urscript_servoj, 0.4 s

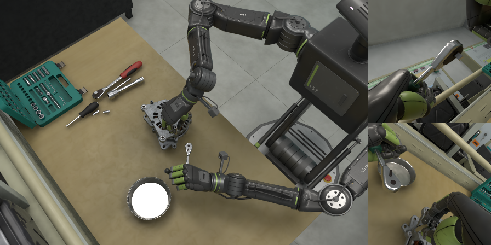R joints 94 58 -89 111 59 -79 68, 523 -269 897, 1 0 -100, 98 -21 1, 3, tips 16 38 124, 24 57 125, 6 56 125, -10 40 60, -21 40 55. L joints 70 7 -90 64 104 33 -36, 665 -147 913, 74 -58 -34, -21 28 -94, 0, tips 26 -67 106, 21 -44 62, 5 -40 64, -10 -36 59, -18 -33 50. Torso joints 299. Camera 855 181 1968, -30 -37 -88, -76 65 -1
servoj([1.6468, 1.0198, -1.5485, 1.9422, 1.0369, -1.3724, 1.1812]) # right
rq_move(246) # right
set_thumb([0.016, 0.038, 0.124]) # right
set_index([0.024, 0.057, 0.125]) # right
set_middle([0.006, 0.056, 0.125]) # right
set_ring([-0.010, 0.040, 0.060]) # right
set_little([-0.021, 0.040, 0.055]) # right
servoj([1.2193, 0.1298, -1.5782, 1.1094, 1.8074, 0.5766, -0.6282]) # left
rq_move(255) # left
set_thumb([0.026, -0.067, 0.106]) # left
set_index([0.021, -0.044, 0.062]) # left
set_middle([0.005, -0.040, 0.064]) # left
set_ring([-0.010, -0.036, 0.059]) # left
set_little([-0.018, -0.033, 0.050]) # left
set_torso([0.299])

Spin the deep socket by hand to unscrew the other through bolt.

servoj([1.6141, 1.1233, -1.5076, 1.7833, 1.5101, -1.0162, 0.1411]) # right
rq_move(255) # right
set_thumb([0.015, 0.046, 0.121]) # right
set_index([0.023, 0.053, 0.124]) # right
set_middle([0.006, 0.053, 0.122]) # right
set_ring([-0.010, 0.041, 0.057]) # right
set_little([-0.021, 0.041, 0.052]) # right
servoj([1.2217, 0.1324, -1.5753, 1.1135, 1.8158, 0.5714, -0.6346]) # left
set_thumb([0.027, -0.084, 0.091]) # left
set_index([0.020, -0.040, 0.061]) # left
set_middle([0.005, -0.040, 0.063]) # left
set_ring([-0.012, -0.038, 0.057]) # left
set_little([-0.016, -0.036, 0.049]) # left
set_torso([0.298])
